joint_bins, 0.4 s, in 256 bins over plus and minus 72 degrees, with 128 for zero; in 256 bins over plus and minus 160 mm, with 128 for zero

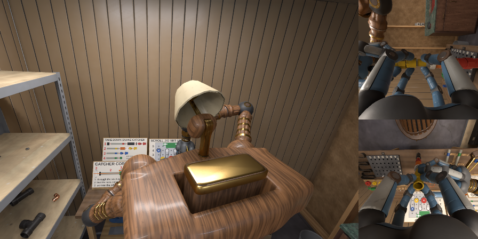R joints 45 118 -78 139 116 -77 64, 404 -83 414, 0 0 -100, 87 49 0, 22, tips 0 -20 179, 21 0 178, 1 21 178, -21 1 179. L joints 56 47 -92 118 132 -65 -25, 408 -74 351, -51 -86 0, -62 36 -70, 33, tips 0 23 177, 28 0 178, 0 -30 178, -24 -2 178. Torso joints 433. Base. Camera -453 298 1127, 86 -33 -39, -33 -94 5

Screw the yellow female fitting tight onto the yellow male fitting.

129 131 126 128 129 131 176 10 128 128 128 127 128 128 128 127 128 128 128 128 128 128 128 128 128 128 128 24 128 128 128 128 128 128 128 128 128 128 128 128 129 128 128 128
